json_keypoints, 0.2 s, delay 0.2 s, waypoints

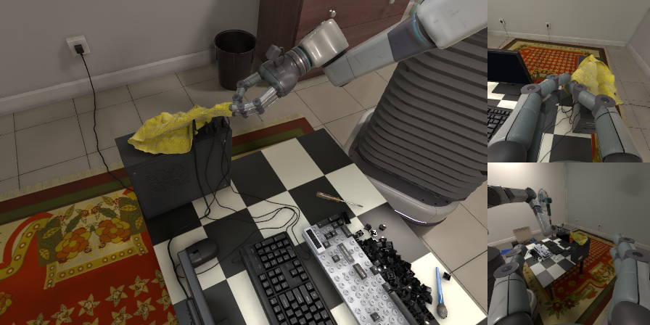R 650 -39 649, -28 96 -7, 96 29 3, 126, tips 0 -75 146, 12 74 147, -12 74 147. L 438 656 373, 42 81 -41, 89 -46 0, 0, tips 0 4 145, 12 -5 147, -12 -3 147. Camera 170 1085 839, 29 -53 -80, -84 -54 5
{"right": {"points": [683.9, -153.3, 657.5, 580.0, -59.4, 647.0, 719.9, -17.7, 651.6], "thumb": [0.0, -74.9, 145.6], "index": [11.5, 73.6, 146.7], "middle": [-11.5, 73.6, 146.7]}, "left": {"points": [387.6, 558.9, 421.9, 446.7, 651.6, 372.8, 428.9, 660.8, 372.8], "thumb": [0.0, 3.6, 145.4], "index": [11.5, -4.8, 146.6], "middle": [-11.5, -2.6, 147.4]}}

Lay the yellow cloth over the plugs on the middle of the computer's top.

{"right": {"points": [683.7, -153.3, 657.4, 580.1, -59.0, 646.4, 720.1, -17.7, 651.5]}, "left": {"points": [374.2, 568.3, 389.8, 434.4, 661.4, 342.8, 416.7, 670.7, 342.8], "thumb": [0.0, -23.2, 127.8], "index": [11.5, 16.1, 135.2], "middle": [-11.5, 20.5, 134.2]}}
